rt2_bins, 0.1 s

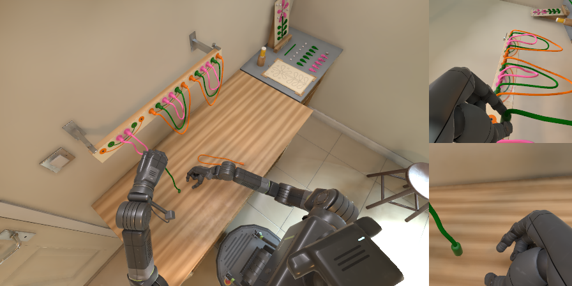R 530 -50 67, 13 70 -70, 98 -17 0, 18, tips 15 24 125, 15 70 125, 6 43 74, -10 40 66, -21 39 60. L 566 20 454, 71 -32 -63, -1 89 -46, 1, tips 14 -36 125, 16 -59 126, 6 -45 63, -10 -43 57, -22 -42 51. Base. Camera 208 109 1100, 32 -35 -88, -77 -64 -2

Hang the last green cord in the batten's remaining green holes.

0 132 140 128 135 125 128 207 128 128 128 128 128 128 128 128 128 128 128 128 128 128 128 128 128 128 128 128 128 255 128 128 128 128 128 128 128 128 128 128 128 128 128 128 128 128 128 128
